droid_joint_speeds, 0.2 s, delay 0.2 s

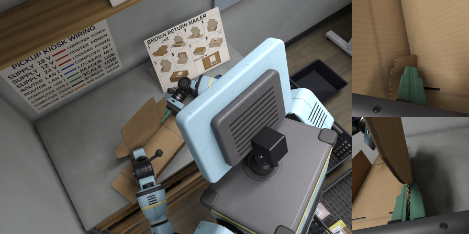R joints 55 29 -43 52 125 -71 80, 550 -163 852, 10 96 -27, 99 -10 0, 3. L joints 41 12 -38 95 24 -66 92, 541 32 847, 53 -41 -74, -59 46 -67, 0. Torso joints 483. Base. Camera 67 326 2134, 30 -37 -88, -84 -53 -6

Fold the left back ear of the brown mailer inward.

[0.00, 0.00, 0.00, 0.00, 0.00, 0.00, 0.00, 1.00, 0.35, 0.15, -0.13, 0.31, 0.61, -0.98, -0.41, 1.00, 0.000, 0.000, 0.000, 0.00]
